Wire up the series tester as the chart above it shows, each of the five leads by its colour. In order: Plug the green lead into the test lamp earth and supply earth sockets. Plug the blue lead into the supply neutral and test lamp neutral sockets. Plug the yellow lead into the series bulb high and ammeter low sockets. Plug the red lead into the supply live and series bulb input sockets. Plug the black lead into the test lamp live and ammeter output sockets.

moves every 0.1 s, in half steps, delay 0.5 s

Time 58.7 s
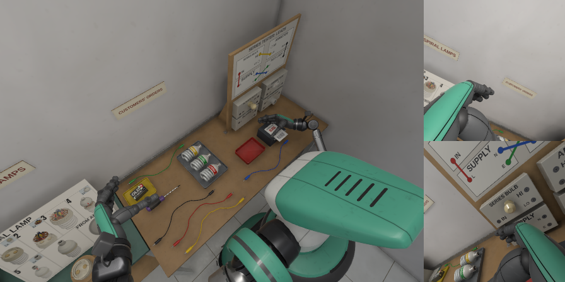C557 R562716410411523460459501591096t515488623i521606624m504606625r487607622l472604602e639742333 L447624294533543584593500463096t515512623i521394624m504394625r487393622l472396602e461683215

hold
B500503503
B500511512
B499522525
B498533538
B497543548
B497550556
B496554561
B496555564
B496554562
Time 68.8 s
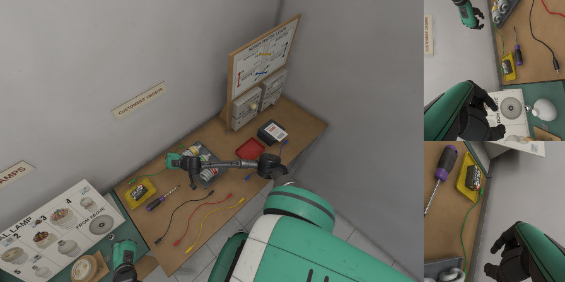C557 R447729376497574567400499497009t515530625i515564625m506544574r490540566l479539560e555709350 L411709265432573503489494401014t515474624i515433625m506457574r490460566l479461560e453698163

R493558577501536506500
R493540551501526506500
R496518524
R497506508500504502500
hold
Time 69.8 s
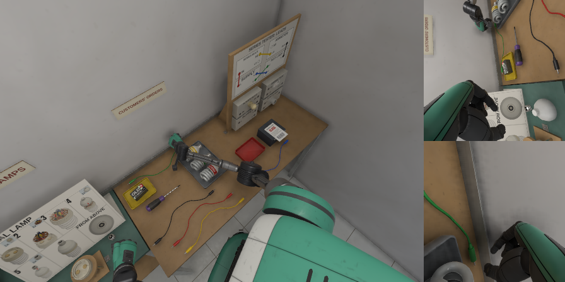C557 R444751412524576560412491547009t515530625i515564625m506544574r490540566l479539560e534709342 L411709265432573503489494401014t515474624i515433625m506457574r490460566l479461560e453698163

R494534499
R492542497
R494542499
R496532498
R500522500
R502514500
hold
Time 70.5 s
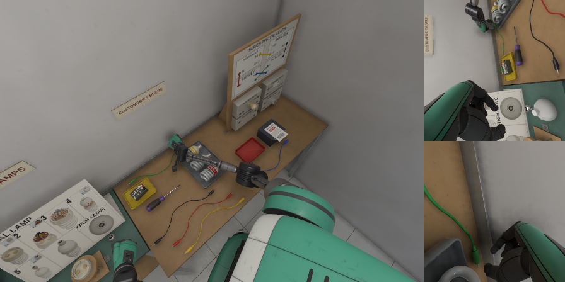C557 R443755412524576560412491547009t515530625i515564625m506544574r490540566l479539560e531710340 L411709265432573503489494401014t515474624i515433625m506457574r490460566l479461560e453698163

R502508502t504499500
hold
Rt505499500
Rt506499500
Rt504505500i500495500 Lt500504500i500496500
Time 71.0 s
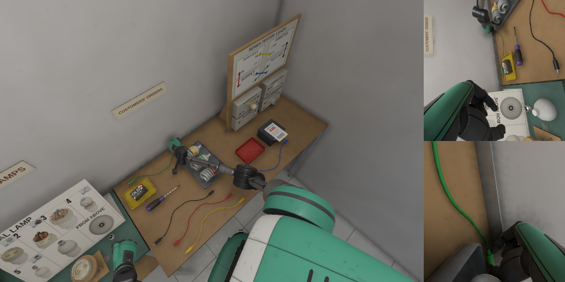C557 R442761412524576560412490547009t512530624i515564625m506544574r490540566l479539560e529710339 L411709265432573503489494401014t515474624i515433625m506457574r490460566l479461560e453698163

R502506500500498500500t503504500
R502506500500496500500i500495500
Rt503505500i500495500
Ri501494500
Rt503501500i500498499
Rt503506498i501493497m500500499r500500499l500500499
Rt504512496i502488495m500500497r500500497l500500497
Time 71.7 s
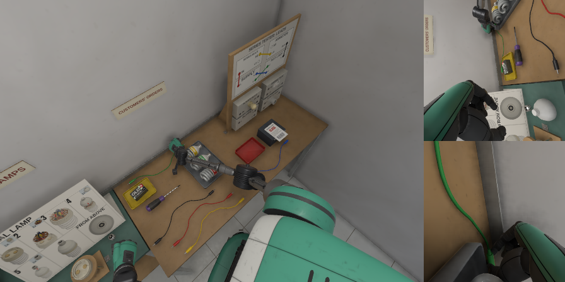C557 R443761412524576561412491546006t512531624i516560626m506544574r490540566l479539560e529710339 L411709265432573503489494401020t515477624i515429625m506457574r490460566l479461560e453698163

Rt504515496i502486495l501500497
Rm500500497r500500497
Rm500500497r500500497l501501498
Ri503486495m500500497l501501498
Rm500500497r500500497l500500498
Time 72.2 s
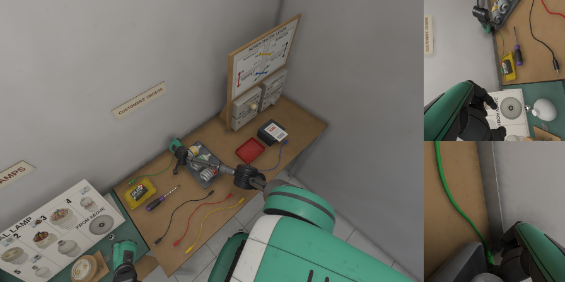C557 R442761412523576561412490546002t512533624i516557625m506544573r490540565l479539558e530710339 L411709265432573503489494401020t515478624i515429625m506457574r490460566l479461560e453698163

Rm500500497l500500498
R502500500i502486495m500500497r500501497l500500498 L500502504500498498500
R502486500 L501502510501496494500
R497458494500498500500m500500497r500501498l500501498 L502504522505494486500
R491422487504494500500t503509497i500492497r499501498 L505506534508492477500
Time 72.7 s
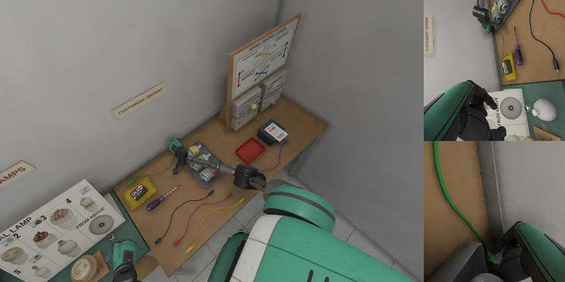C557 R442761412523576561412490546001t512534624i517557625m507544568r490540561l479540555e530710339 L411709265432573503489494401020t515478624i515429625m506457574r490460566l479461560e453698163

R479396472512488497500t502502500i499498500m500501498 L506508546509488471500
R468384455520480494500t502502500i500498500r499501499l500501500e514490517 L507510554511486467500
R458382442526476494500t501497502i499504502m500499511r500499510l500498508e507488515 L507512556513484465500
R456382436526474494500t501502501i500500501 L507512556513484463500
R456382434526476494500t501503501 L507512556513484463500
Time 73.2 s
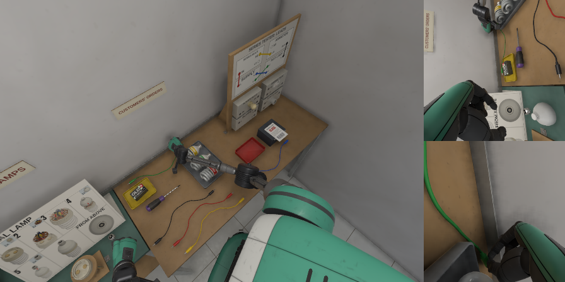C557 R442753411522575562411490544000t514539623i518550623m507544564r490541557l479541552e532710341 L412711269439579502493497400020t515478624i515429625m506457574r490460566l479461560e452700168

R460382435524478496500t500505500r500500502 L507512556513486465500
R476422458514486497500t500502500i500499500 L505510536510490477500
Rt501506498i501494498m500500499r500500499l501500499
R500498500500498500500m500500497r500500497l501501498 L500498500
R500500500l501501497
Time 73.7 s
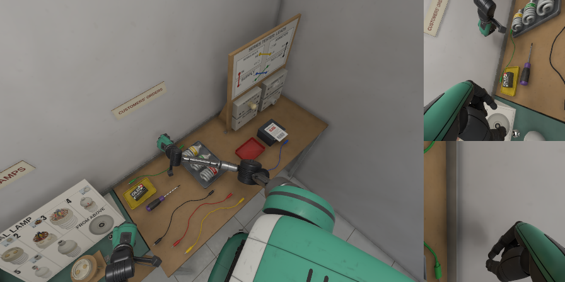C557 R432724398511560579404487524000t515539624i517552625m507543574r490540566l478539559e533707344 L415714283465594504507507400020t515478624i515429625m506457574r490460566l479461560e450704183

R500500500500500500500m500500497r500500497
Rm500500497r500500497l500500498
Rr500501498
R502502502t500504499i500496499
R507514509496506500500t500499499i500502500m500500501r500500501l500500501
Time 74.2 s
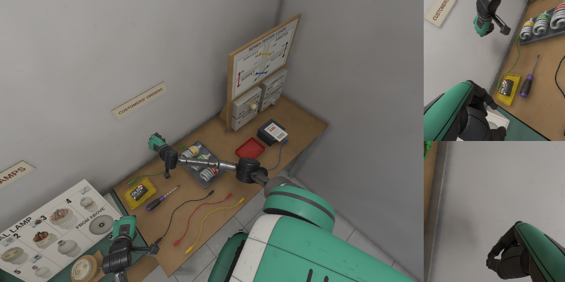C557 R429714392506555583402487516000t515540624i517551625m507543572r490541564l479540557e532706345 L416715288475597507512510401020t515478624i515429625m506457574r490460566l479461560e450706187

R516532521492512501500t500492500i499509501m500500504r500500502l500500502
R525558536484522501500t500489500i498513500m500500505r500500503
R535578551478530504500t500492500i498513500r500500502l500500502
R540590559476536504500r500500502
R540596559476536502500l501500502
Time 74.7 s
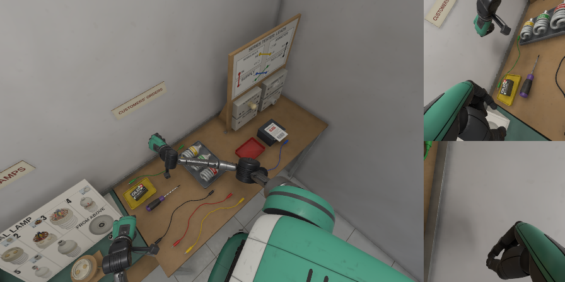C557 R429715393508556583402487518000t515540624i517552626m507543569r490541561l478540556e532706344 L416715288475596507512511401020t515478624i515429625m506457574r490460566l479461560e450706187

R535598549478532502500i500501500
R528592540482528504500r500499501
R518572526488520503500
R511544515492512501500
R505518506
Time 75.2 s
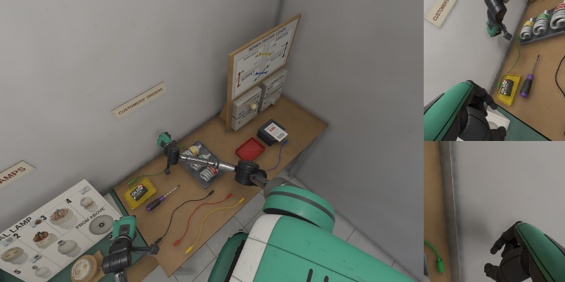C557 R438734405525569567410491543009t515530624i515564626m507543574r490541565l478539559e530708342 L416715288475596507512510401020t515478624i515429625m506457574r490460566l479461560e450706187

hold
hold
hold
R502508502
R502520502
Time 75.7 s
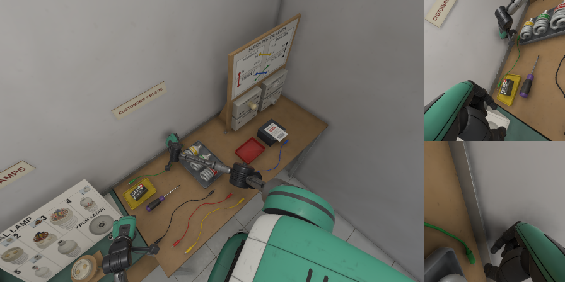C557 R442750411534576555418495558009t515529624i515564626m507543574r490540566l479539559e525707339 L416715288475596507512510401020t515478624i515429625m506457574r490460566l479461560e450706187

R502536502500502500500
R500546504
R500544504
R500534500
R500522498
R500514500
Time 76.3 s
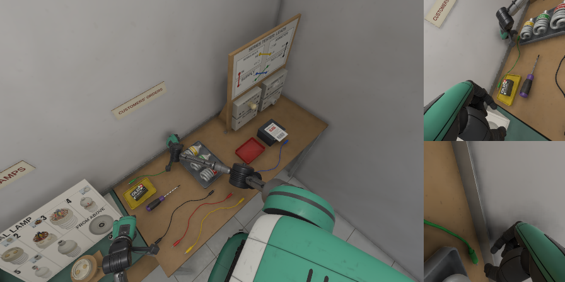C557 R443753411534576555418495557009t515529624i515564626m507543574r490540566l479539559e524707338 L416715288475596507512510401020t515478624i515429625m506457574r490460566l479461560e450706187

hold
Rt503501501
hold
hold
Rt504501500
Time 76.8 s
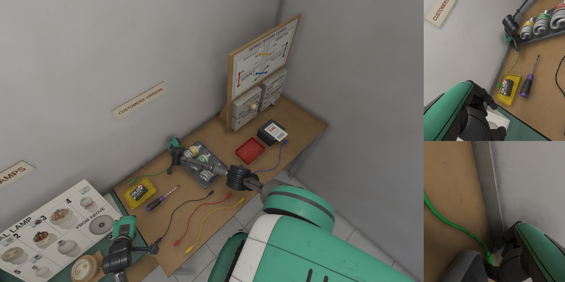C557 R442761411534576555419495558010t513529624i515564626m507543574r490540566l479539559e521706336 L416715288475596507512511401020t515478624i515429625m506457574r490460566l479461560e450706187

R504508502498498500500t503507500i501494500
R504508502498496500500
R504508502500496500500i501493500
Rt502508499i501491499
Rt502507499i501491499
Rt502502499
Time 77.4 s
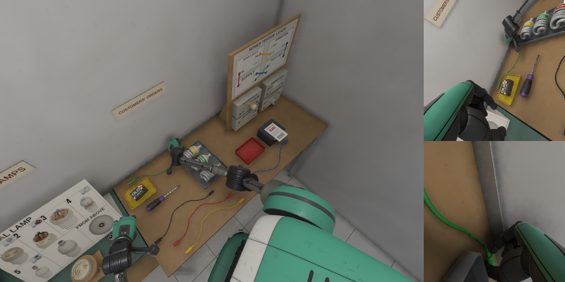C557 R442761411534576555419495558009t513530625i515564626m507543574r490540566l479539559e521706336 L416715287475596507512511401020t515478624i515429625m506457574r490460566l479461560e450706187

Rt502506498i502490497m500500499
Rt502510497i502486495m500500497r500500497l500500498
Rt503514496i503484494
Rm500500497r500500497l501500497
Rt502513496m500500497r500500497
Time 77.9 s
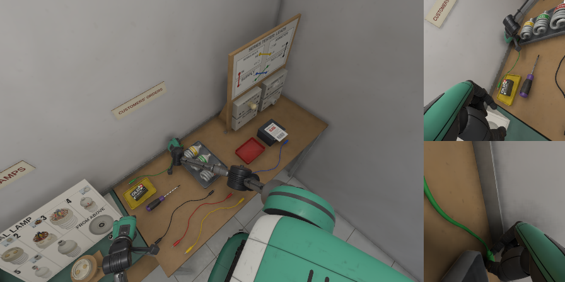C557 R442761411533576556417494556001t513536625i515560627m507543574r490540566l479539559e522707336 L416715288475596507512511401020t515478624i515429625m506457574r490460566l479461560e450706187

Rm500500497r500500497l501501498
Rm500500497r500500497l500500498
hold
Rm500500497r500501497l500500498
hold
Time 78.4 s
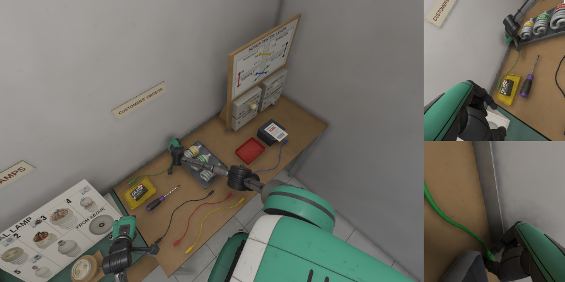C557 R442761411532576556417494556000t514537625i516559626m507544570r490540562l479540556e522707336 L416715288475596507512511401020t515478624i515429625m506457574r490460566l479461560e450706187

Rm500500497r500501498l500501498
R504508500
R504504500m500501498r499501499l500501498
R504500500
R504494500
R504486500r500501499
R502476500t502509497i501489496m500500499l500501500
R500470500t502506498i501492498m500500501r500501500l500500501
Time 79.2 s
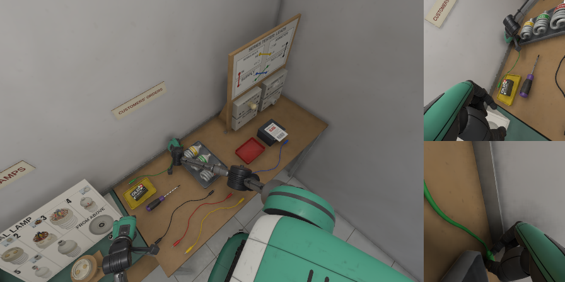C557 R442761411533576556417494556000t514537625i516559626m507544564r490541557l478541552e522707336 L416715288475596507512511401020t515478624i515429625m506457574r490460566l479461560e450706187

R500464500t502507498m500500502r500500502
R500460500l501499502
R500460500m500499502
R500462500
R500474500
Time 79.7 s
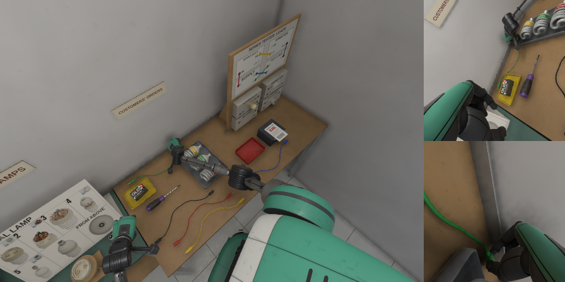C557 R443758411533576556417495556001t514535625i516558626m507545563r490542556l478542551e524707338 L416715288475596507512510401020t515478624i515429625m506457574r490460566l479461560e450706187

hold
hold
hold
R495482490502496500500 L500500504502498498500
R486460481508490499500 L501502508501498494500
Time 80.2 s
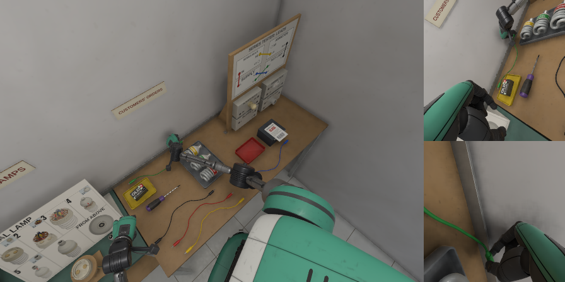C557 R443749411533576556417495556001t514535625i516558626m507544566r490542558l479541553e526707339 L416715288475596507512510401020t515478624i515429625m506457574r490460566l479461560e450706187

R477426466514482497500e515498513 L503504516503496488500
R468400455520478496500t501509498m500500501r500499501l500500501 L504506524505494484500
R463382445522474496500 L505506534508490479500
R461380443524472494500t501510497i501491497 L503510538510488475500
R462380441524470494500t501511496i501489496m500501498r500501499l500500499 L504510542510488473500
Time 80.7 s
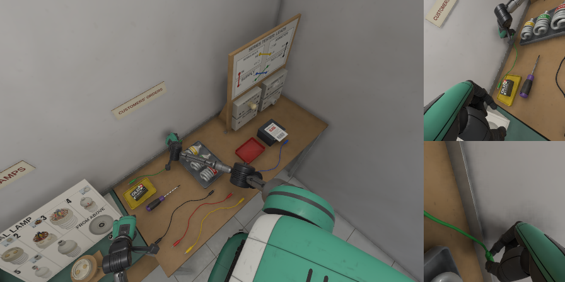C557 R441745410531575558416494554001t514535625i516558626m507544566r490542558l479541553e527707340 L416716289476597508513511401020t515478624i515429625m506457574r490460566l479461560e450706188

R462380437524472494500t502512496i502488496r500501498l500501498 L506512544509488471500
R464384433524472496500t502514496i502488496m500500497r500501498 L506512544509488471500
R465386427524472496500t502515495i502487495m500500498r500501498 L506512542509488471500
R467388425524472496500t501511497i501490497l501500499e483472510 L506512540511488471500
R467388425522472494500t501509497i501491497 L506512542511488471500
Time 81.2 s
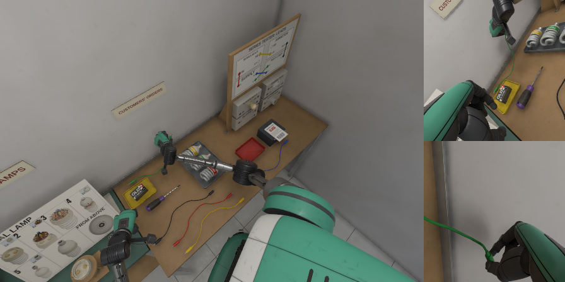C557 R432717397519561577406489532001t514535625i516558626m507544566r490542559l478541554e528705343 L417718297494599512523513404020t515478624i515429625m506457574r490460566l479461560e451708196

R473392428522474494500t501508498i501492498m500500501l501500500 L506514542510488473500
R484398431520476496500i501492498m499500502r500499501l500499501 L506512544510488473500
R500410440516480497500r500499502l500499502 L506514542510488473500
R515422448512486497500m500500502 L506514542509488471500e506500526
R524434458508490499500 L508514541509488471500e500492518
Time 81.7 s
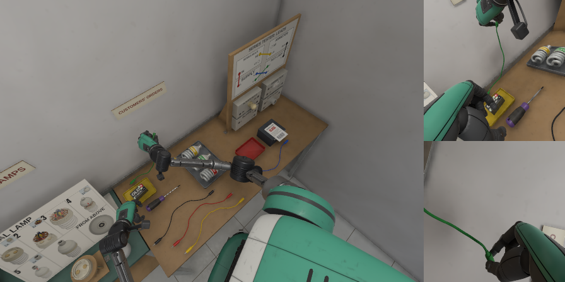C557 R423688379501543590401489506001t514535625i516558626m507545564r490543557l478542551e524699345 L420721308518596521536514408020t515478624i515429625m506457574r490460566l479461560e453709205

R529444463506492499500 L506512542511488471500e495490514
R531448469504494500500 L506512542512486473500e497490514
R533450469504494498500 L506516542510486473500e504496522
R531448469504494500500 L508514541510488473500
R533450469504494500500 L506514540509488471500
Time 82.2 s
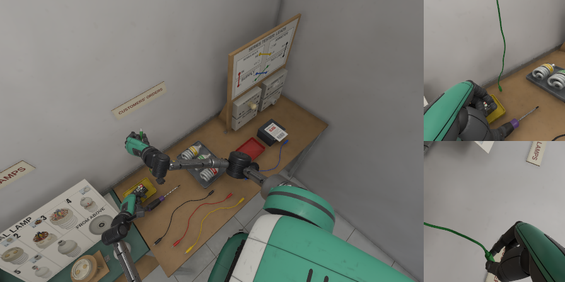C557 R423666365488531594401493489001t514535625i516558627m507545566r490542559l478541553e521694346 L422724319538587531548510413020t515478624i515429625m506457574r490460566l479461560e455709212

R531452469504496500500 L505512536510490475500
R531454471504496498500 L505510530506492479500
R524464476504496498500 L504506520505494488500
R517476484 L503504512503494492500
R507486493
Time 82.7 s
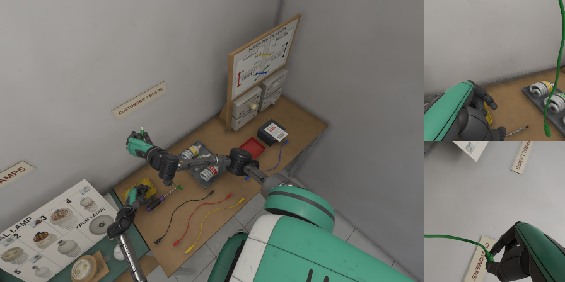C557 R431654357482528594402494483001t514535625i516558627m507545566r490542559l478541553e521690348 L424727330554573543559504419020t515478624i515429625m506457574r490460566l479461560e456708219

L500500502
hold
hold
hold
hold
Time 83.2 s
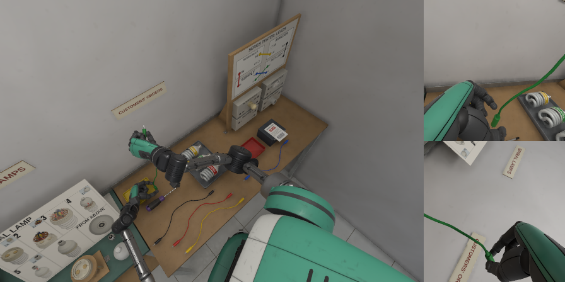C557 R436646352480525595402495481001t514535625i516558627m507545566r490542559l478541553e520687348 L425729335559564549564500423020t515478624i515429625m506457574r490460566l479461560e458708222

hold
hold
hold
hold
hold
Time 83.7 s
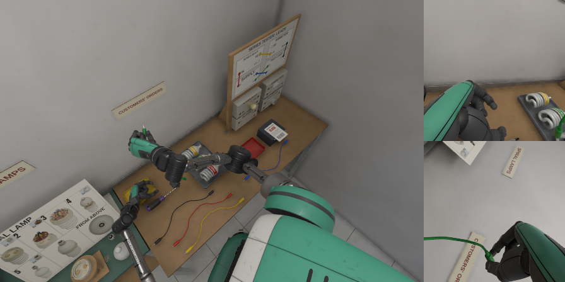C557 R436646352480525595402495481001t514535625i516558627m507545566r490542559l478541553e520687348 L425729335559564549564500423020t515478624i515429625m506457574r490460566l479461560e458708223

hold
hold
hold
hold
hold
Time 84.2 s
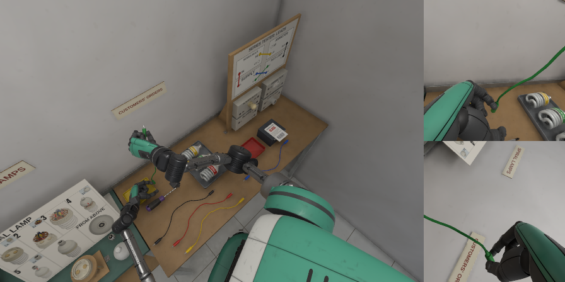C557 R436646352480526595402495481001t514535625i516558627m507545566r490542559l478541553e520687348 L425729335559564549564500423020t515478624i515429625m506457574r490460566l479461560e458708223

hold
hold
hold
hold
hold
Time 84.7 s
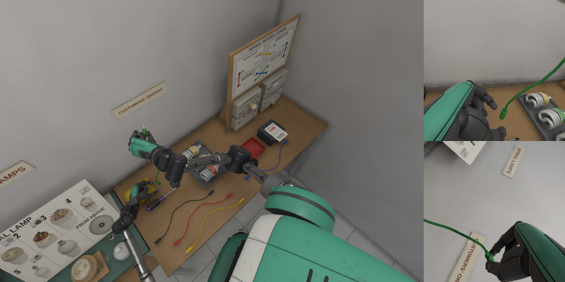C557 R436646352480526595402495481001t514535625i516558627m507545566r490542559l478541553e520687348 L425729335559564549564500423020t515478624i515429625m506457574r490460566l479461560e458708222

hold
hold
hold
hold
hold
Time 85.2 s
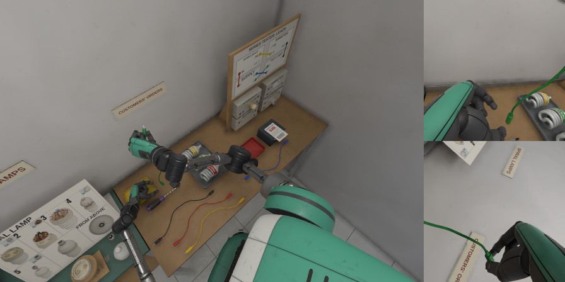C557 R436646352480526595402495481001t514535625i516558627m507545566r490542559l478541553e520687348 L425729335559564549564500423020t515478624i515429625m506457574r490460566l479461560e458708222

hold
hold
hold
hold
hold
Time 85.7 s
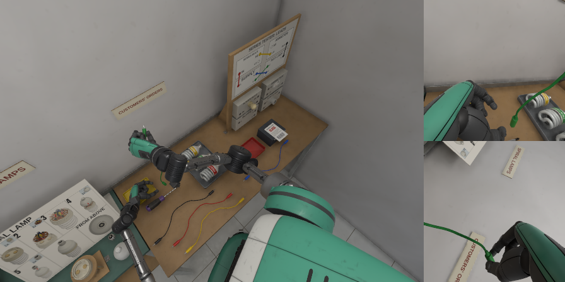C557 R436646352480526595402495481001t514535625i516558627m507545566r490542559l478541553e520687348 L425729335559564549564500423020t515478624i515429625m506457574r490460566l479461560e458708222

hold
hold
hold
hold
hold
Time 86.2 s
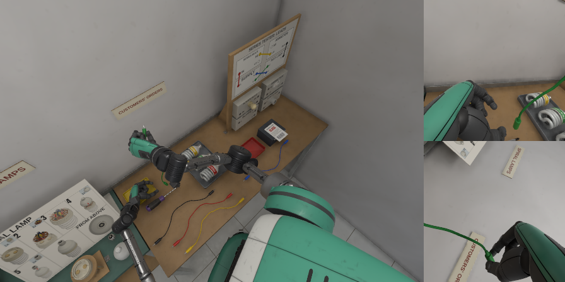C557 R436646352480526595402495481001t514535625i516558627m507545566r490542559l478541553e520687348 L425729335559564549564500423020t515478624i515429625m506457574r490460566l479461560e458708223

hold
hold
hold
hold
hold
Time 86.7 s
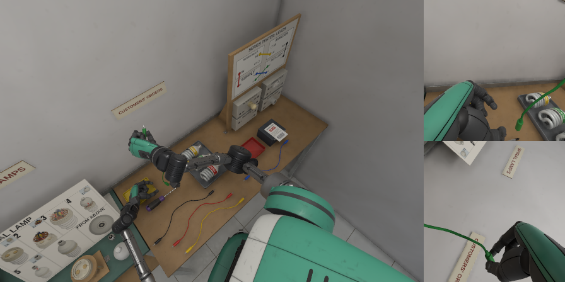C557 R436646352480526595402495481001t514535625i516558627m507545566r490542559l478541553e520687348 L425729335559564549564500423020t515478624i515429625m506457574r490460566l479461560e458708223

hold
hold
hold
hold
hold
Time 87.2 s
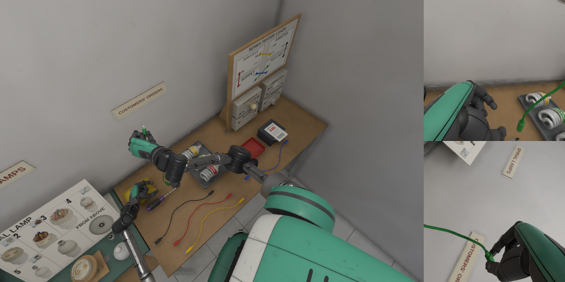C557 R436646352480526595402495481001t514535625i516558627m507545566r490542559l478541553e520687348 L425729335559564549564500423020t515478624i515429625m506457574r490460566l479461560e458708222

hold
L502500500t500499500
L508506501502500496500t501497500i500501500
L518516504503500488500t500493499i500505499m500500499r500500499l500500499
L535530509508500477500t500499500i499500500m500499500r500499500l501500500
L547538514510500473500t500496499i500503499m500500499r500500499l500500499
L550528520508500477500t500502501i500500501m500500501r500500501l500500501
Rt500509498r500500501l501500501 L544510524t500498500i500502500r500501500l500499500
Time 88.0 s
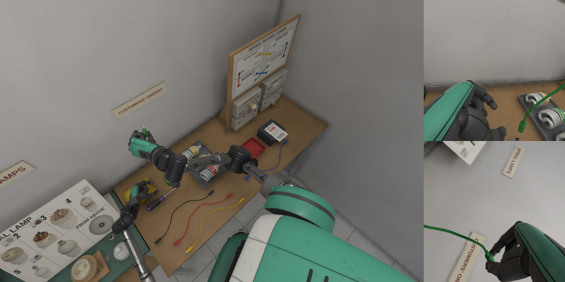C557 R436646352480526595402495481001t514535625i516558627m507545566r490542559l478541553e520687348 L426729335560564549564500423019t515477624i515429625m506457574r490460566l479461560e458708222

L532500521502500496500t501494499i501506499m500500498r500500498l500500498
L521498514t500502500i499500500m500500501r500499500l501500500
L509498507i499498501m500500501r500500501
L502498502l500500501
Li500499500
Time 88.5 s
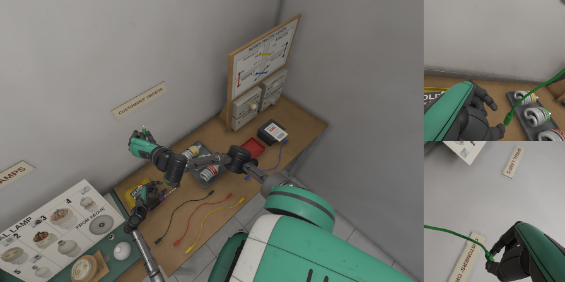C557 R436646352480526595402495481001t514535625i516558627m507545566r490542559l478541553e520687348 L436735339569550552563493423015t515474624i515432625m506457574r490460566l479461560e464713224

hold
hold
L502498500500500498500t500495500i500505500
hold
L502498500500500498500t500495500i500505500
L502498500t500496500i500505500
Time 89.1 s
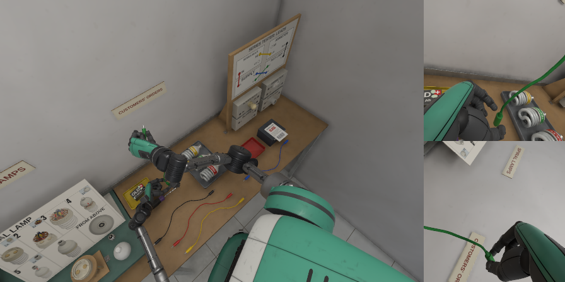C557 R436646352480526595402495481001t513535625i516558627m507545566r490542560l479541554e520687348 L439734341569549552563493423016t515475624i515431625m506457574r490460566l478461559e465714225

Lt500496500i500505500
Lt500496500i501505500
L500500500t500496500i501506500
Lt500496500i501506500
Lt500497499i500504499
Lt501492498i501507497m500500498r500499498l501500498
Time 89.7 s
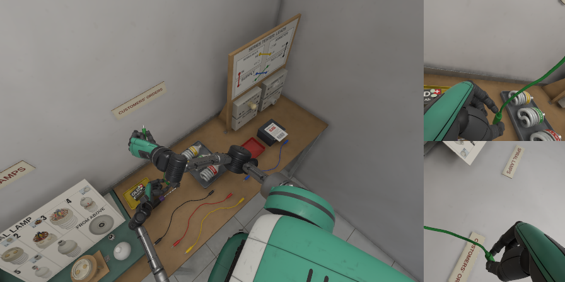C557 R436646352480526595402495481001t513535625i516558627m507545566r490542560l479541554e520687348 L439734341570549552563492423006t515468624i515439626m506457574r490460566l478461559e465714225

Lt501488496i502511495m500500497r500500497
Lm500500497r500500497l501500497
Lt501487496i502512496m500500497r500500497
R502500498 L500498498m500500497r500500497l501500498
R502504496500498500500 L497494488499504508500m500500497r500500497l500500498
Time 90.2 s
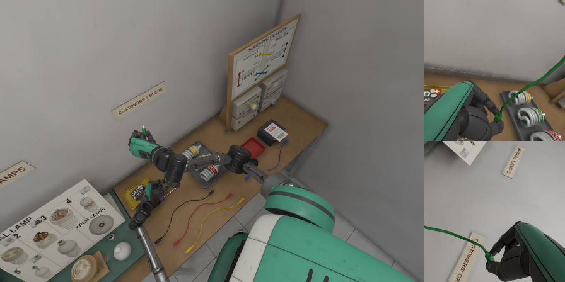C557 R436646352480526595402495481001t513535625i516558627m507545566r490542560l479541554e520687348 L439734341570549552563492423002t515467625i516443626m506457574r490460566l479461559e465713226

R501508492500496498500 L494488476497508516500
R503516486497490494500 L486476457495516531500m500500497r500500497l500500498
R506524479495486490500 L483468443494524543500
R510534473493482489500t502509497i501493498 L480462432493528551500m500500497r500499497l500499498e455482448
R511542467493480487500 L482462431491528553500e453476444
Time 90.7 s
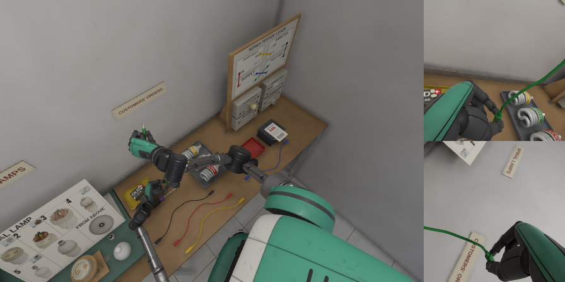C557 R436646352480526595402495480001t513535625i516558627m507545566r490542560l479541554e520687348 L439734340570550551562493422001t515466624i516443626m506456569r490460561l479461555e465714225

R511546465491478485500 L481462429491528553500t502488496m500500497l500499499
R511548463490476483500 L482464431491530551500m500499498r499499499l500499499
R511550465490476483500 L482464431491530551500
R511550465491476485500 L484464433491530551500
R509552467491476485500 L486466435491530551500m500500499r500498499l500499499
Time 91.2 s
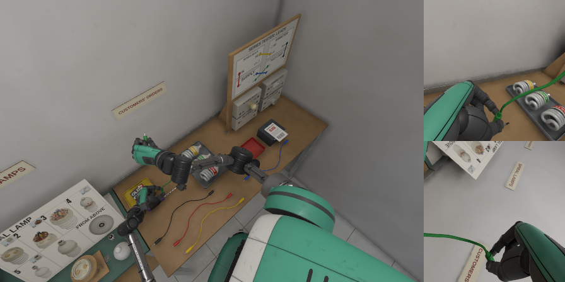C557 R437653346470531590405502468001t513536625i516559627m507545566r490542560l479541554e523691349 L434728326555575536547508412001t515466624i516443626m507456565r490459557l479460552e457711214

R511554467491476485500 L486468437491528551500
R511558469490476483500 L488470439493528551500
R511560471490476483500 L491472443493528551500
R510562475491476485500 L493472446491530551500
R512566477491476485500 L493474448491528551500
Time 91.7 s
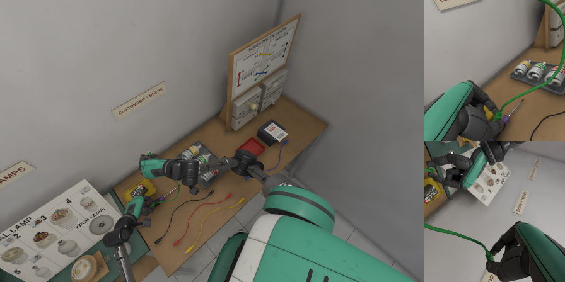C557 R439666337458543580415511449001t513536625i516559627m507545566r490542560l479541554e528697348 L428720309523595520517516403002t515465624i516443626m507455563r490458556l478459551e450705202

R512568479491476485500 L495474448491528551500
R512566479490476483500 L495478448491528551500
R510566479490476483500 L495476448491528551500
R510564481493476485500 L493478450491528551500
R508556483493480487500 L495478450491528551500
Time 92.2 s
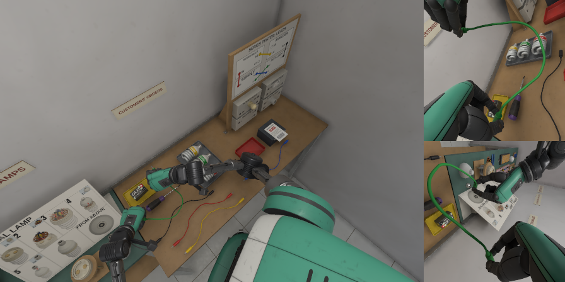C557 R442682329449555567429517432001t514536625i516559627m507545566r490542560l479541554e536703348 L424713294482598512487510401002t515465624i516443626m507455562r490457556l478458551e446700190

R507544485493484491500 L496480452492528549500
R505530489495490492500 L496484460494522539500
R503520494497494494500 L495490472496514526500
R502508498 L497496486497506512500
L498498496498502504500
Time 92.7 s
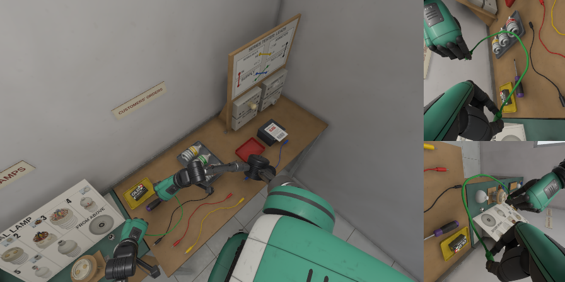C557 R444699324445566552447521418001t514536625i516559627m507545566r490542560l479541554e543707348 L421707281444582514463491408002t515465624i516443626m507455562r490457556l478458551e446695177

hold
hold
hold
R500498500500498500500
R500500500
